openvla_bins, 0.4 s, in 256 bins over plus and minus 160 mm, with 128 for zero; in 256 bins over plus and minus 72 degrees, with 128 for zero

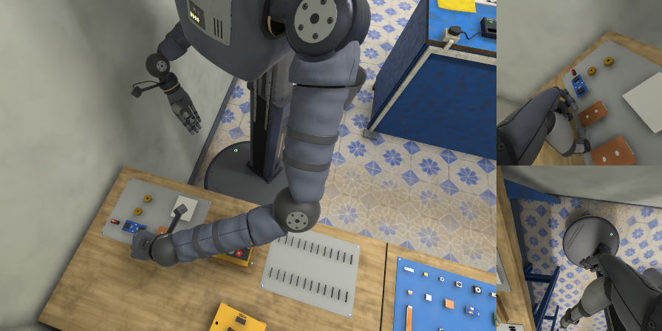R -193 -135 929, 62 79 3, -20 13 97, 96, tips 15 -12 123, 21 106 124, 4 106 125, -13 107 122, -28 104 102. L -278 240 808, 1 43 90, 96 26 -13, 21, tips 16 -22 106, 17 -72 107, 6 -44 74, -10 -40 66, -22 -39 60. Base. Camera 847, -1 -44 -90

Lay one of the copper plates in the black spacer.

128 128 128 128 128 128 255 128 128 128 128 128 128 128 128 128 128 128 128 128 128 128 128 130 133 128 128 128 55 128 128 128 128 128 128 128 128 128 128 128 128 128 128 128 128 128 128
